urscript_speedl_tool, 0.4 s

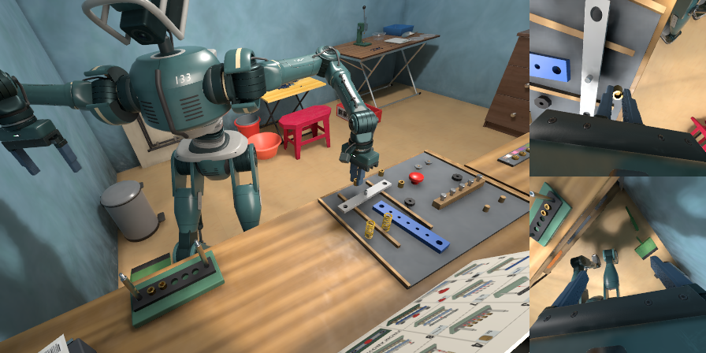R -577 313 538, 0 100 0, -100 0 7, 110. L 235 569 684, 0 100 0, -51 0 86, 17. Base. Camera 623, -8 60 80, 99 13 0

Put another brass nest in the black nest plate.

speedl(in_tool([0.000, 0.000, 0.000, 0.00, 0.00, 0.00]), a=5) # right
rq_move(0) # right
speedl(in_tool([0.193, -0.043, -0.089, -0.01, -0.01, 0.02]), a=5) # left
rq_move(234) # left
set_base([0.000, 0.000, 0.000])
